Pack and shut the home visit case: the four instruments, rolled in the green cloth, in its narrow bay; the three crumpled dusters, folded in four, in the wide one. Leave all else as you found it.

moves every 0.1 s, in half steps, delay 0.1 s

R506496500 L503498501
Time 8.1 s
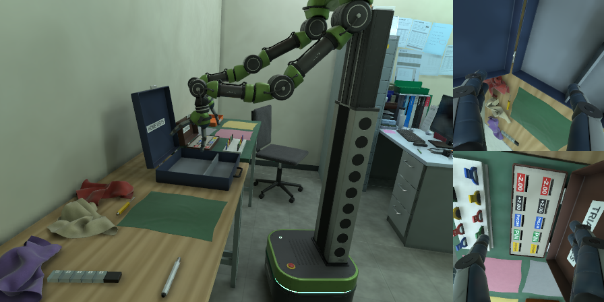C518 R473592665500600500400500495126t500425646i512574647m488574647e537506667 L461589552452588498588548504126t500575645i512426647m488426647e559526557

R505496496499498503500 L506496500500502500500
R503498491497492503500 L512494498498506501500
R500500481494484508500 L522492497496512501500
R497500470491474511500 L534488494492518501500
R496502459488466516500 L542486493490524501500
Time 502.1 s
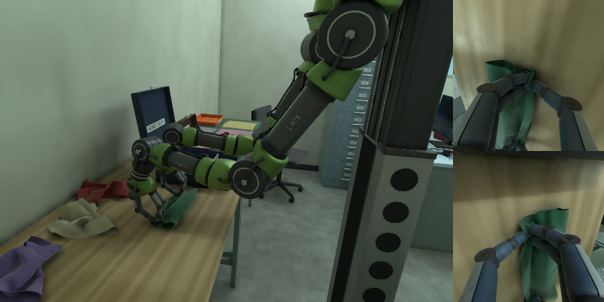C518 R457628504535594495592465484010t500486645i512513646m488513646e541573507 L446628457534594494408535516010t500515645i512487646m488487646e521570419

hold
Rt500503499i500497499m500498499 Lt500498499
Rt500507498i500494498m500495498 Lt500495498i500503499m500503499
Lt500492497i500506498m500505498
Rt500504499i500497499 Lt500492497i500506498m500506498
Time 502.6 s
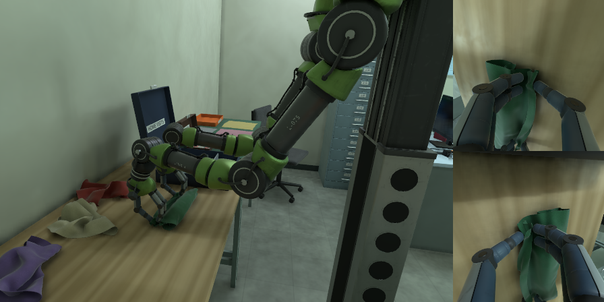C518 R457628504535594495592465484013t500484645i512515646m488515646e541573507 L446628457534594494408535516015t500516645i512484646m488484646e521570419

Rt500501500m500499500 Lt500503502i500498501m500499501
Rt500499501i500500501m500500501
Rt500498501i500501501m500501501 Li500496502m500496502
hold
hold
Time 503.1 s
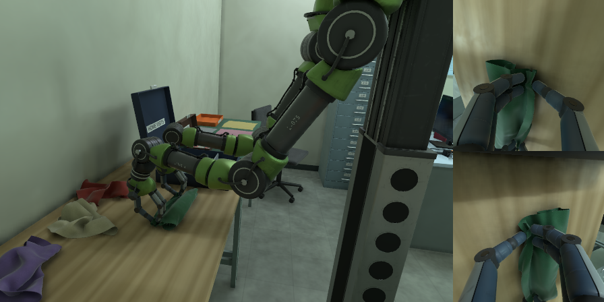C518 R457628504535594495592465484008t500487645i512512646m488513646e541573507 L446628457534594494408535516014t500516645i512485646m488485646e521570419

R502496499501500502500 L502496499t500502500i500498500m500498500
R502492499t500497501i500503501m500503501 L502492499501500502500t500511500i500490500m500489500
R502484499499500504500t500491501i500509501m500509501 L502484499499500504500t500512500i500488500m500488500
R502478499500500506500t500486501i500514501m500514501 L502478499500500506500
R502470499501500508500t500487500i500513500m500513500 L502470499501500508500
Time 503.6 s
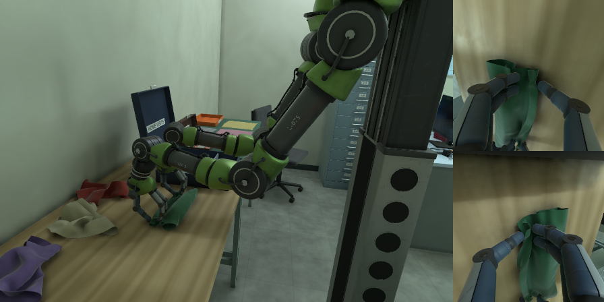C518 R457626504533594495593466484018t500482646i512517647m488517647e541573507 L446626457533594494407534516033t500526646i512476647m488476647e521570419

R502466499501500510500 L502466499502500508500
R507464496501502510500 L509464503504500511500
R515466489500502513500 L519466507504500513500
R527468481499504517500 L531470513507502517500
R537472471498506521500 L543470516510502520500
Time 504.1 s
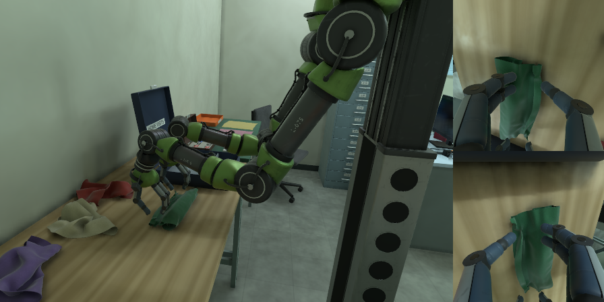C518 R458620503526596495595473483040t500471645i512527647m488528646e545575507 L447620458526596496405526517039t500529646i512472647m488472647e525572418

R544474465500506525500 L553474521513504521500
R547476462500506525500 L559474521514504523500
R545478465499506523500 L555478522513504521500
R542480468498506521500 L550480520512504519500
R532484475497504518500 L538484515509502514500
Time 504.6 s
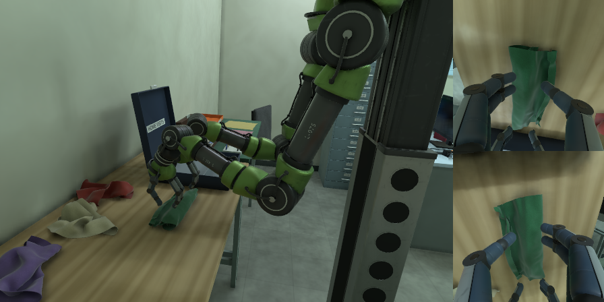C518 R466615497509599494597490479040t500471645i512528647m488528646e559579506 L457615462511599504403510521039t500529646i512472647m488472647e539578413

R522490483 L528490510507502508500
R514494491 L516494505504500505500
R507498496501500502500
hold
hold
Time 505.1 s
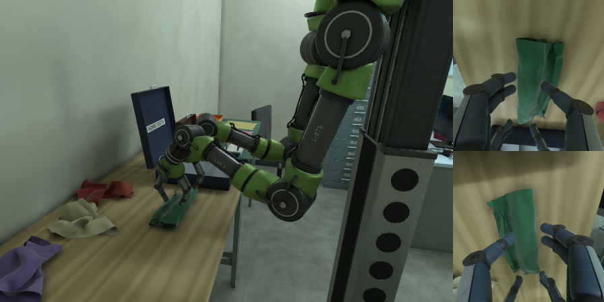C518 R469614494503600493597496478040t500471645i512528647m488528646e567581506 L461614464506600508402504522039t500529646i512472647m488472647e545580410

hold
R502500499t500492500i500509500m500508500 L502502499t500508500i500492500m500492500
R500504500501500502500t500488500i500512500m500512500 L502504499t500512500i500488500m500488500
R498512501 L502512499499500503500
R496518501501498504500 L502518499
R495526504503498503500 L502524499499498504500
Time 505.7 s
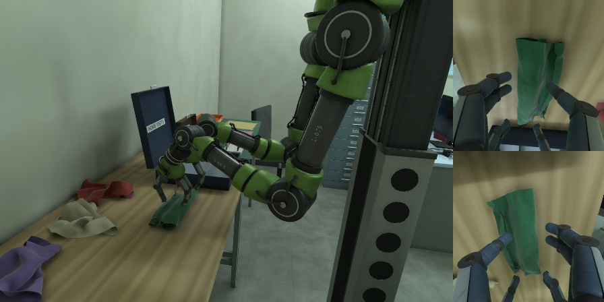C518 R469615494502600493598497478060t500460646i512538647m488538647e568581506 L461615464505600507402504522060t500539646i512462647m488462647e546580410

R495528504503498503500 L502528499499498504500
R495532504503498503500i500501500 L502532499497498505500m500499500
R496532501 L504534499
R500534500 L501534497
R500534500501500502500 L503534497499500503500
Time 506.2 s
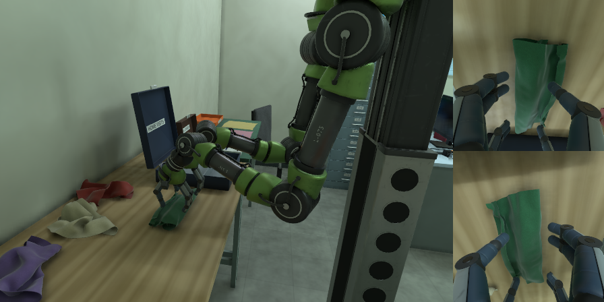C518 R467620495500600495598499480063t500459645i512539647m488540646e569581506 L461620464503600506402501521063t500540646i512460647m488461647e547580409

R502532499 L502530499
R502528499 L502528499499500503500
R502520499 L503520501
R502514499 L502514499
hold
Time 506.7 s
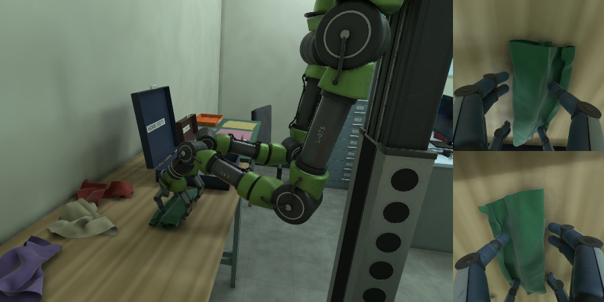C518 R467627495500600495598499480063t500459645i512540647m488540646e570581506 L461627464502600505402500521063t500540646i512460647m488460647e548581409

hold
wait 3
Rt500505500i500495500m500495500 Lt500495500i500505500m500505500
hold
Rt500505500i500495500m500495500 Lt500495500i500505500m500505500
Rt500505500i500495500m500495500 Lt500495500i500505500m500505500
